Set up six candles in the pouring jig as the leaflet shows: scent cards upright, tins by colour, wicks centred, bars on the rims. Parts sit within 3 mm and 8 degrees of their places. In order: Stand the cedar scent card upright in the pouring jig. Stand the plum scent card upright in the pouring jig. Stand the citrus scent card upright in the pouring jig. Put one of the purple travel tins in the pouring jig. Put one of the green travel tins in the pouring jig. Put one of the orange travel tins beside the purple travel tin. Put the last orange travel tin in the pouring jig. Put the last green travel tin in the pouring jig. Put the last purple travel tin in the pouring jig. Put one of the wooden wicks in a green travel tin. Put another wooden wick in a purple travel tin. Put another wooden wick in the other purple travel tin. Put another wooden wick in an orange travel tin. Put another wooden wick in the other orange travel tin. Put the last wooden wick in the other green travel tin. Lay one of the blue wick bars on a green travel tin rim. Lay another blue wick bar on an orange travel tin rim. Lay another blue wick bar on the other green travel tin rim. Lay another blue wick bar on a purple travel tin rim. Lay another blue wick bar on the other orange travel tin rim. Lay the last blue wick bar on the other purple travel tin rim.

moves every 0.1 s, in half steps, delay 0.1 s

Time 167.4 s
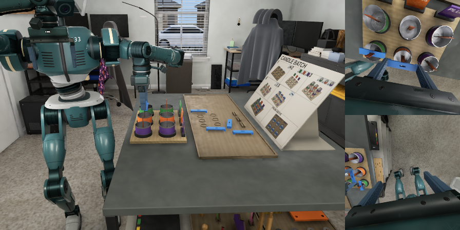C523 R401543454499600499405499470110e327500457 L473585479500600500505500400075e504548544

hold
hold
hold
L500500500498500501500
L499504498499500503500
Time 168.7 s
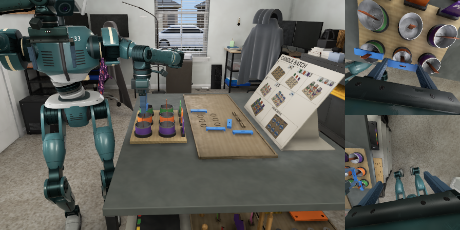C523 R401543454499600499405499470110e327499457 L473589478499600499505499400075e503549545

L501510502
L501510502
L500510500
L500512500
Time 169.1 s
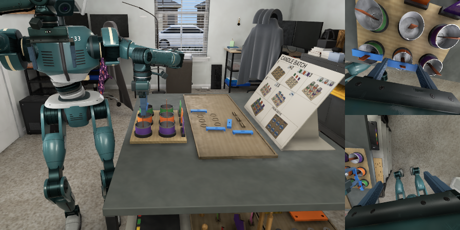C523 R401543454499600499405499470110e327499457 L473591479499600499505499400075e503550546

L500512500
L500510500
L500508500
L500510500
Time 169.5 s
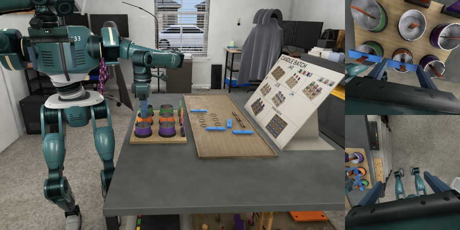C523 R401543454499600499405499470110e327499457 L473594479499600499505499400075e503550546

L500510500
L500510500
L500508500
hold
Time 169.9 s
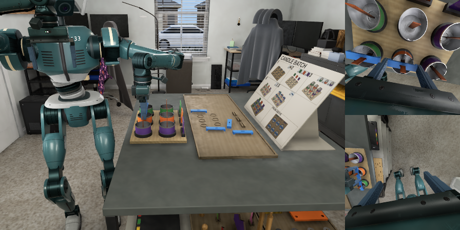C523 R401543454499600499405499470110e327499457 L473595479499600499505499400075e503551546

hold
L500500500
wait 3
L500500500500500500510
L500500500500500500508
hold
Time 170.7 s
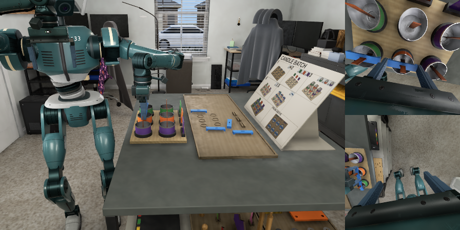C523 R401543454499600500405499470110e327499457 L473595479499600499506499400080e503551546

hold
L500496500
L500484500
L502464499
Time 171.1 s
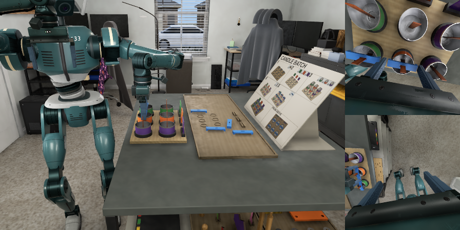C523 R401543454499600499405499470110e327499457 L473595479499600499506499400083e503551546

L506442498
L524432495500502500460
L559444492500502500460
L591466486500502500460
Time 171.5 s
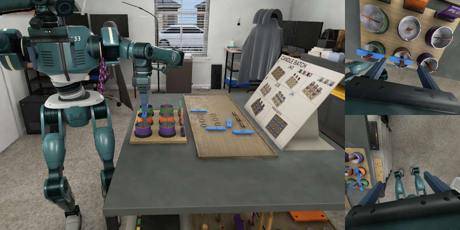C523 R401543454499600499405499470110e327499457 L475584478499600499505499400082e504548545

L606488485502504499460
L609502484502506499466
L613506482501506497500
L613506482499506498500
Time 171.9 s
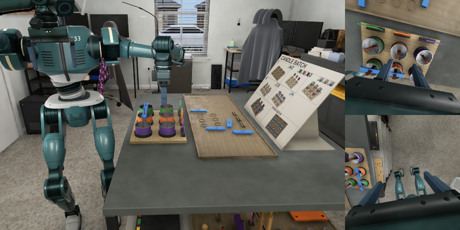C523 R401543454499600499405499470110e327499457 L496580475499600500502500400046e504546547

L613506482499504498500
L613506482501504497500
L612506480500506496500
L611512481500506496500
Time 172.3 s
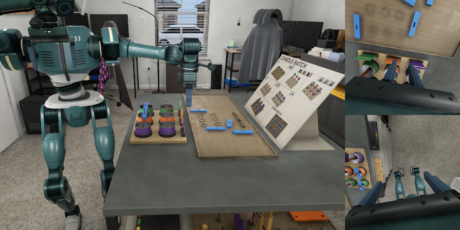C523 R401543454499600499405499470110e327499457 L520582472499600500498500400030e503545542

L605524483
L587542486499504498500
L552564491
L524576495
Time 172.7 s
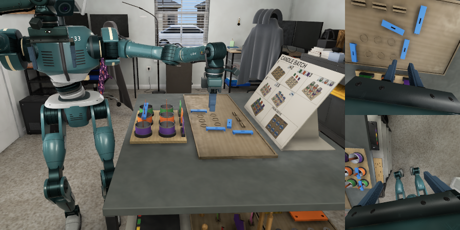C523 R401543454499600499405499470110e327499457 L541587469499600500495500400030e500543529

L507566497
L501542497
L499520498
hold
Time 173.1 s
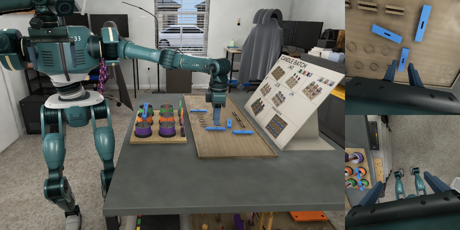C523 R401543454499600499405499470110e327499457 L544600468499600500495500400030e498547527

hold
hold
hold
L502514499502498499500
L503528497502496499500
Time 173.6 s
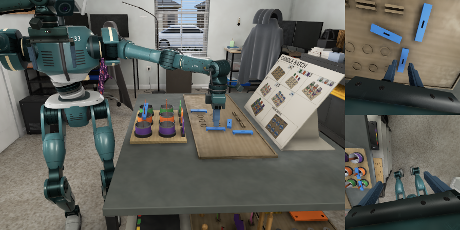C523 R401543454499600499405499470110e327499457 L544601468500600500495500400030e498548527

L501530497
L500524500
L500512500
hold
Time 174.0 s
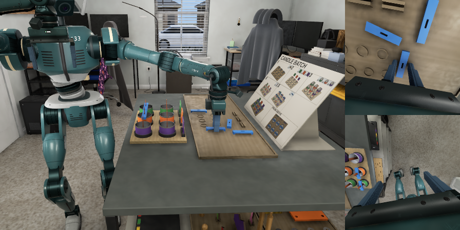C523 R401543454499600499405499470110e327499457 L544607468500600501497501400030e497549526

hold
L500500500500500500478
hold
hold
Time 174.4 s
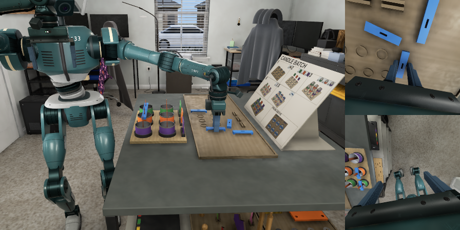C523 R401543454499600499405499470110e327499457 L544607468500600501497501400021e497550525

hold
hold
hold
L500486500
L500468500
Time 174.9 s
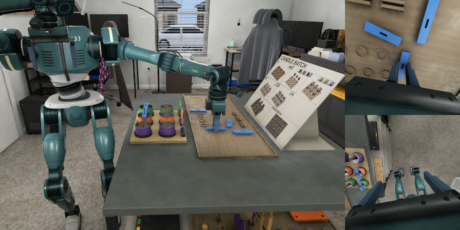C523 R401543454499600499405499470110e327499457 L544607468500600501497501400017e497550525

L500442500
L498422501
L490408508500502500500
L477406518500508500500
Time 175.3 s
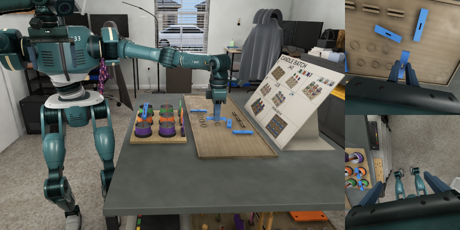C523 R401543454499600500405499470110e327499457 L544593468500600500496500400017e498545526

L460432530500530500500
L447464540501552502500
L438484545501562504500
L434490547501564502500
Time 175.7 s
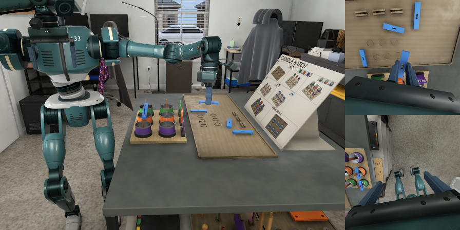C523 R401543454499600500405499470110e327499457 L535580474501600500470500405017e503542538

L433494547501564502500
L433494547501566502500
L434494547503566503500
L434494547503566503500
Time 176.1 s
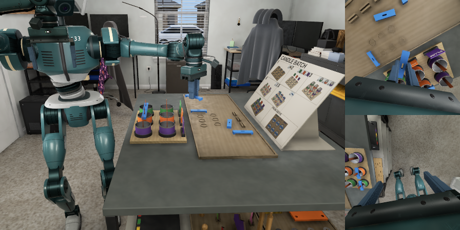C523 R401543454499600500405499470110e327499457 L521578484502600499430501429017e505542554

L434494547501566502500
L434492547499564503500
L434492547501564502500
L434498547501562502500
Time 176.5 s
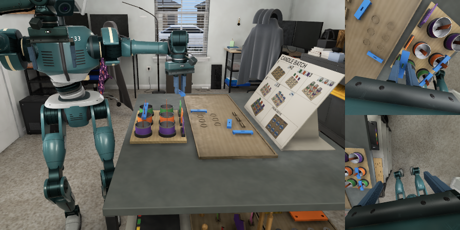C523 R401543454499600500405499470110e327499457 L507576495501600499405501469017e505540566

L441520542501544502500
L449540535501522504500
L466546522501508504500
L487540509
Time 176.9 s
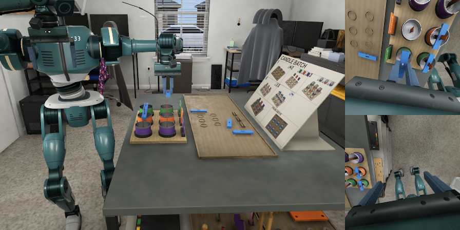C523 R401543454499600500405499470110e327499457 L495581503501600500400501495017e504537575

L499524503
L500508500
hold
hold
hold
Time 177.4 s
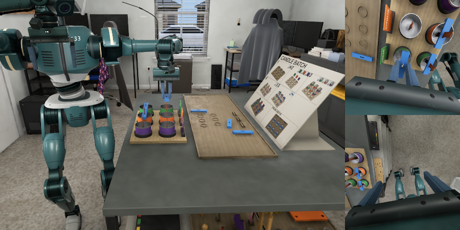C523 R401543454499600499405499470110e327499457 L494585503500600500400500495017e504537577

hold
L499504498
L499508498
L500510500
L500510500
L500512500
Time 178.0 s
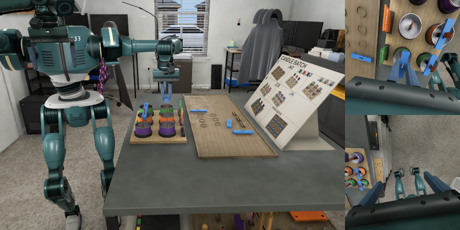C523 R401543454499600499405499470110e327499457 L494586503500600500400500495017e504537577

L500512500
L500512500
L500510500498500501500
L500510500
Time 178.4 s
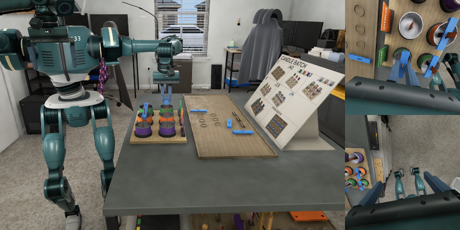C523 R401543454499600499405499470110e327499457 L494589503500600500400500495017e504537577

L500512500
L500512500
L500512500
L500510500
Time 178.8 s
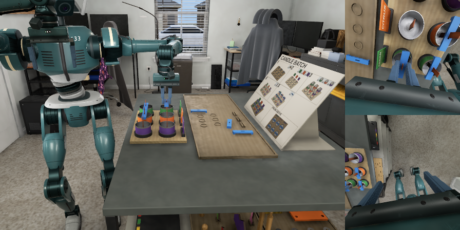C523 R401543454499600499405499470110e327499457 L494591503500600499400500495017e503537578

L500510500
L500512500
L500512500
L500512500
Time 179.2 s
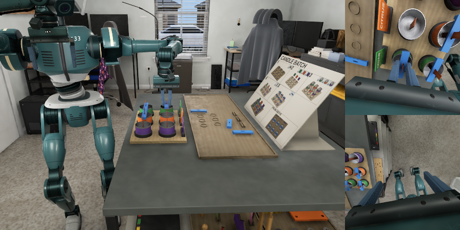C523 R401543454499600499405499470110e327499457 L494594503500600499400500495017e503537578

L500508500
L500504500
hold
hold
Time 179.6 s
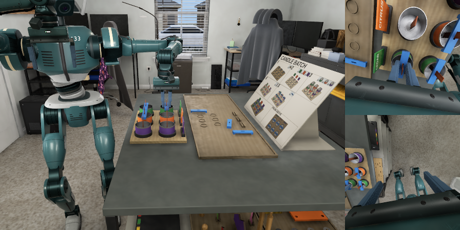C523 R401543454499600499405499470110e327499457 L494595503500600499400500495017e503537578

L500502500500500500510
L500502500500500500506
hold
hold
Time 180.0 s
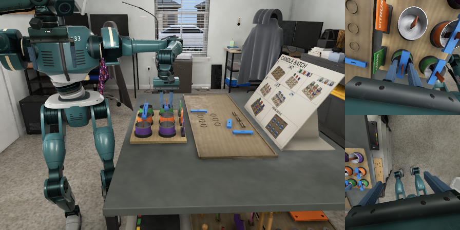C523 R401543454499600500405499470110e327499457 L494595503500600499400500495023e503537578

L500492500
L500478500
L503458501
L505438502
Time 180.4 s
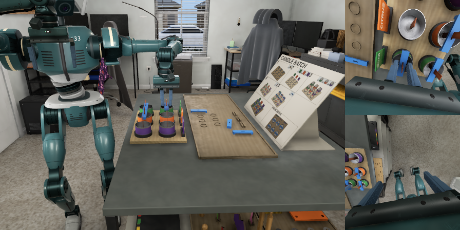C523 R401543454499600500405499470110e327499457 L494592503500600499400500495023e503537578

L517434506502490499507
L537446512502472499500
L549470516500456500500
L550490517500444500500
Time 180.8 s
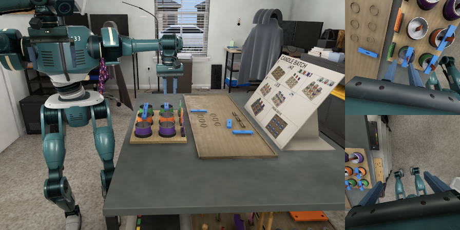C523 R401543454499600500405499470110e327499457 L500580505500600499402500482030e503536579

L548500518500440500500
L547504516500438500500
L547506516500436500500
L547506516500438500500
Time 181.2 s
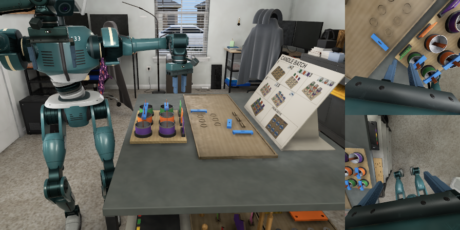C523 R401543454499600499405499470110e327499457 L510580508500600499419500441030e502534582

L547504516500438500500
L547504516500438500500
L547506516500438500500
L547508516500438500500
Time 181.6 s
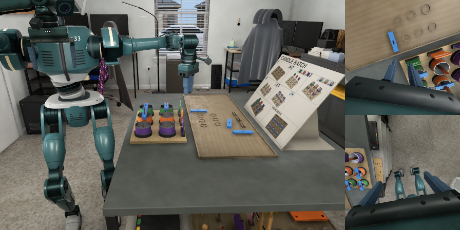C523 R401543454499600499405499470110e327499457 L520581512500600499454500411030e501533584

L547516516502442499500
L547530516502450499500
L539552513500464500500e502506499
L524572508e502508499
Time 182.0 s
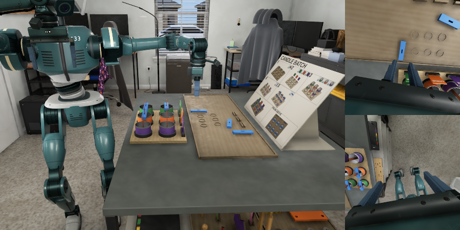C523 R401543454499600499405499470110e327499457 L530586515500600500493500400030e501533584

L510570503e503506497
L503554501e501504497
L500532500
hold
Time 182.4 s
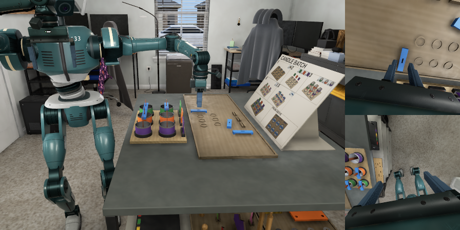C523 R401543454499600499405499470110e327499457 L532599516500600500497500400030e502535584

hold
hold
L500500500
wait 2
L500512500500498500500
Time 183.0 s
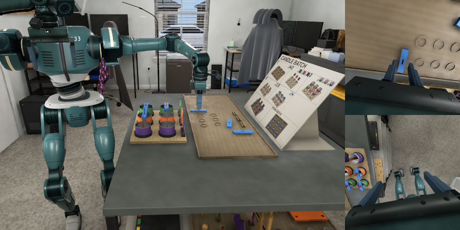C523 R401543454499600499405499470110e327499457 L532600516500600500496500400030e502535583

L499526498500496500500
L499530498
L500522500
L501512502
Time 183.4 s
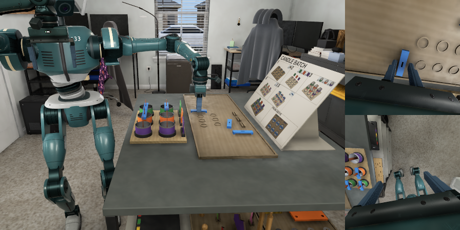C523 R401543454499600499405499470110e327499457 L532605516500600500498500400030e502535583

L500504500
hold
L500500500500500500478
hold
